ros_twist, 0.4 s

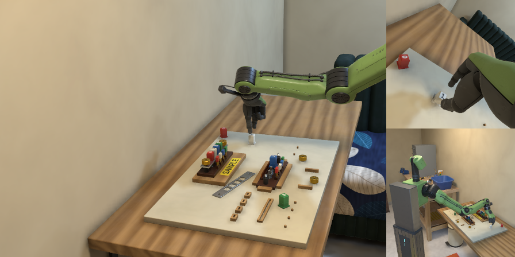R 432 -609 899, -1 0 -100, -56 -83 0, 17, tips 15 24 125, 15 69 126, 6 44 74, -10 40 66. Base. Camera 896 947 1491, -15 -93 -34, -98 18 -5

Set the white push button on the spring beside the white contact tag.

twist: {linear: {x: 0.000, y: 0.003, z: -0.057}, angular: {x: 0.00, y: -0.01, z: 0.02}}
gripper: {position: 0.017}
thumb: {thumb_x: 0.000, thumb_y: 0.000, thumb_z: 0.000}
index: {index_x: 0.000, index_y: 0.000, index_z: 0.000}
middle: {middle_x: 0.000, middle_y: 0.000, middle_z: 0.000}
ring: {ring_x: 0.000, ring_y: 0.000, ring_z: 0.000}
cmd_vel: {linear: {x: 0.000, y: 0.000}, angular: {z: 0.000}}
